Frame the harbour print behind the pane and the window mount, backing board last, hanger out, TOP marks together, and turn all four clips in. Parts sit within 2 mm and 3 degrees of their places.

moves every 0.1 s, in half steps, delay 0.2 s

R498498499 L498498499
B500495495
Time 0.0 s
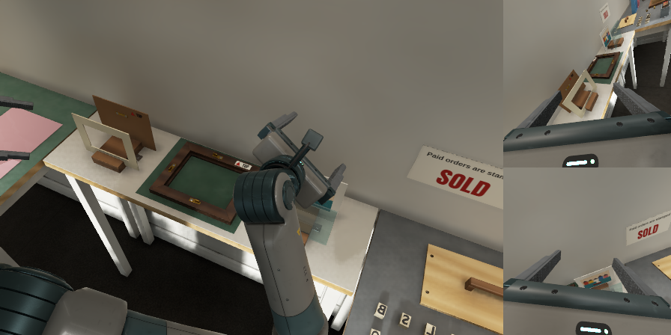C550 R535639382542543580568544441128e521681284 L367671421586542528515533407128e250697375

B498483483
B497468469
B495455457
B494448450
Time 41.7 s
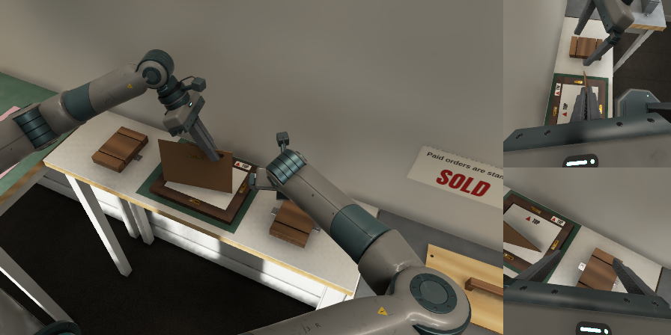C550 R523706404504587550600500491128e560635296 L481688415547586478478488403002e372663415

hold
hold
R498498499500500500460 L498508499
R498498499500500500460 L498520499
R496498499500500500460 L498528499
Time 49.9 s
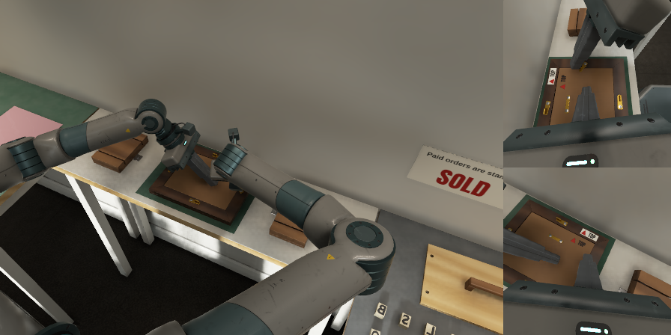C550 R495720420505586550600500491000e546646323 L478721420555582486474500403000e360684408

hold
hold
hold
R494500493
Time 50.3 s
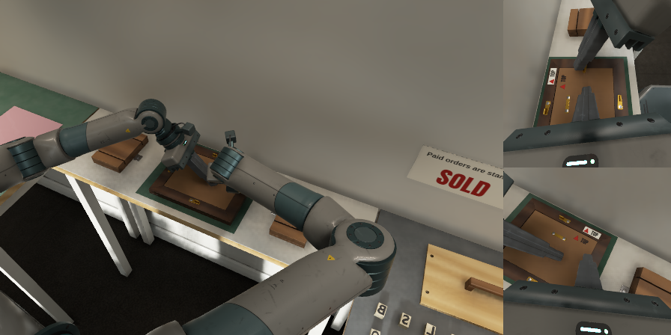C550 R495720419505586550600500491000e547646323 L478721420555582486474500403000e360684408

R494500491
hold
R494498493
R498490501
R501480510 L497518497
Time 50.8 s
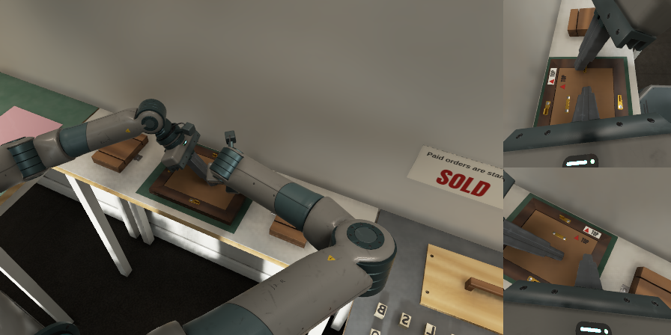C550 R494720419505586550600500491000e547646323 L478721420555582486474500403000e360684408

R494468526500496500500 L497506497
R484464543500494500500 L493490498
R465474565500488500500 L480474503498500501500
R449486583500484500500 L464460512498500494500
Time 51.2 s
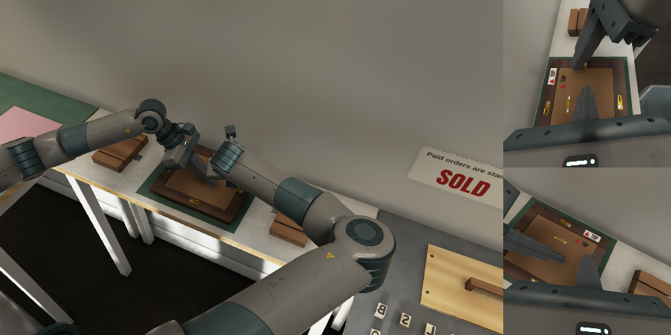C550 R494717422504586550600500492000e546644324 L478721420555582486474500403000e360684408

R438494595500482500500e436496579 L436464525497500488500
R435496598500482500500e428498581 L417480532496500485500
R438498597502484499500e425500577 L414496535495500483500
R443500591502484499500 L425504530496500485500
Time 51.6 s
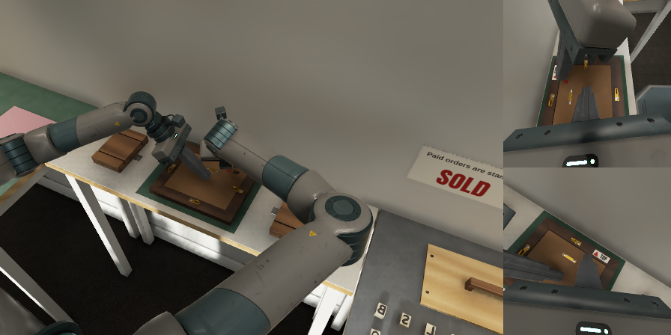C550 R484715439498587550600500503000e535642338 L469716423559579484475500403000e350683409

R455508574502486499500 L451520519
R468518552502490499500 L475532507498500494500
R482528527 L492536502
R492530508 L498534499
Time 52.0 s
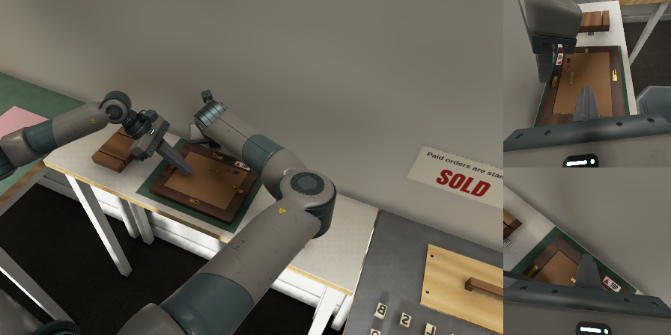C550 R476716453494587549599500511000e524643348 L458719428564575483474500403000e338686406

R489520488 L499520498
R481510474 L499520498
R481504468
R489502466
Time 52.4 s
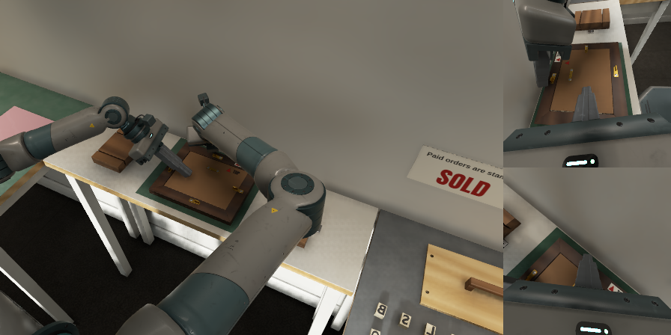C550 R473720452494586550599500512000e523646348 L458721428566573483474501403000e338687405

R499502463
R505502464
R514502467
R522502474
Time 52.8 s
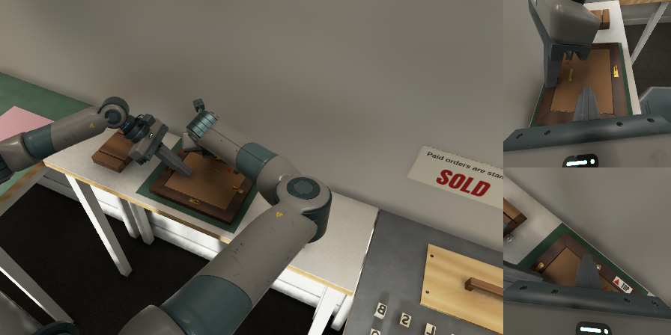C550 R472720448494586551599500512000e525646347 L458721428566573483474500403000e337688405

R522502480
R521502486
hold
hold
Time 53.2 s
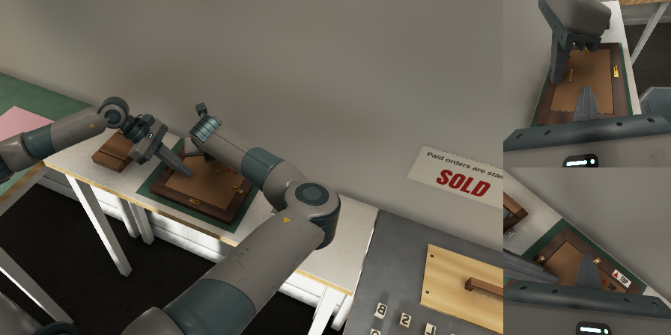C550 R473720444493586551599501513000e529647343 L458721428566573483474501403000e338688405

hold
hold
R515502496
R519502495
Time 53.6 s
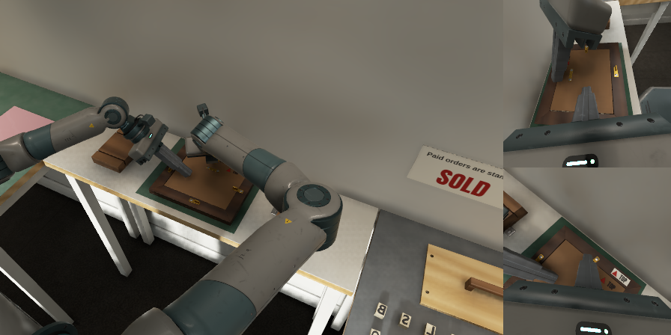C550 R474720444493586550599501513000e529647343 L458721428566573483474501403000e338688405

R519502495 L499520496
hold
R503496503
R491486506499498498500 L499518496
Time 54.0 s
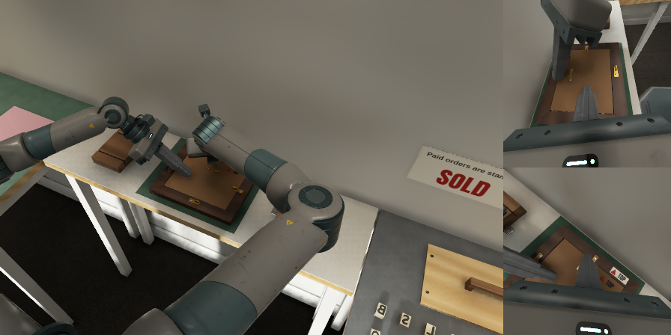C550 R475720443493586550599501513000e530647342 L458721428566573483474501403000e338688405

R483472498502488499500 L499504496
R476464486502474499500 L497488497500500506500
R472474466504456501500e529482476 L482472501501496510500
R467486453507442502500 L460458506502490516500
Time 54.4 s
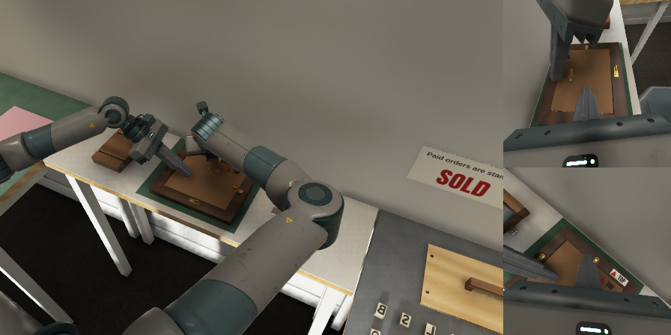C550 R473717443490586550598500519000e530645342 L458721428565574483474500403000e338687406

R465498443507436504500 L433462513506482521500
R465506443507436504500 L415478516507478525500
R474520455505450503500 L418498517505478526500
R482534472505466503500 L431514514504482522500
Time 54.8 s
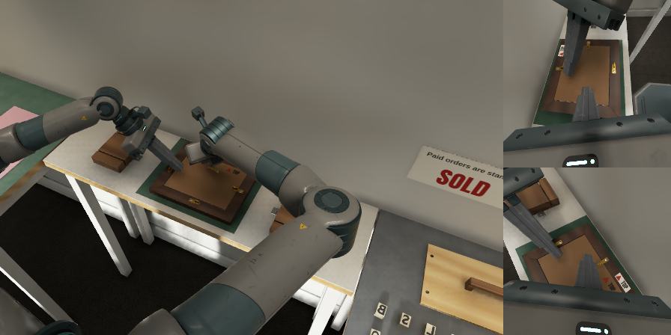C550 R467716435472584546585500552000e536644336 L449715430558581490483500401000e332681408

R490544484 L459526509502490514500
R496544491 L482528503
R501528496 L506522490
R501520496 L522510482
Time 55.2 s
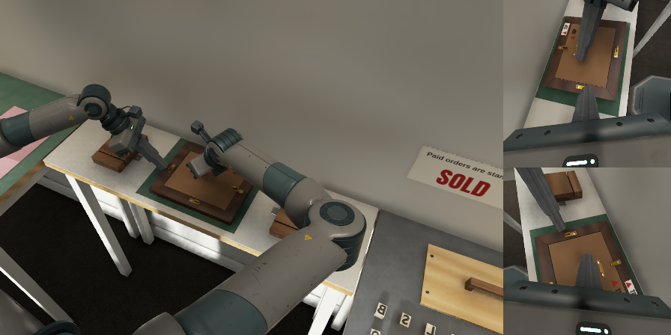C550 R465721431464582543577500564000e538649334 L440719432550586495491500400000e327679408

L532504481
L534502489
L535500499
L535502507500500500500
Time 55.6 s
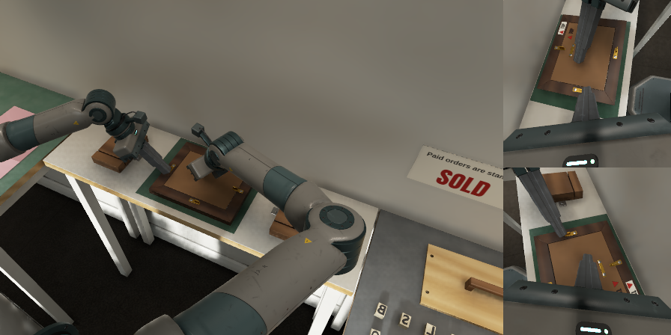C550 R465721431463582544577499564000e538649333 L443720429550586495491500400000e331681408

L531502517
L526502522
L516504523
L509504518
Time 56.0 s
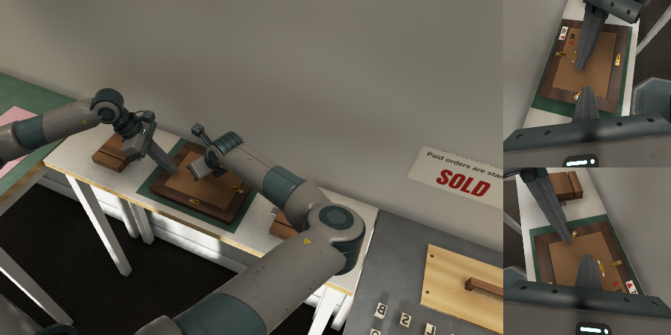C550 R465721431463582544577499564000e538650333 L448720431550587495491499400000e336680409

L504502514
hold
hold
L500502508
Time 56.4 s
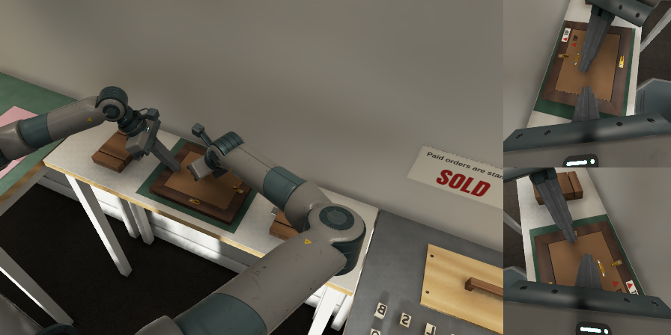C550 R465721431463582544577500564000e538650333 L450720432550586494491499400000e338680410

hold
hold
hold
L500502508
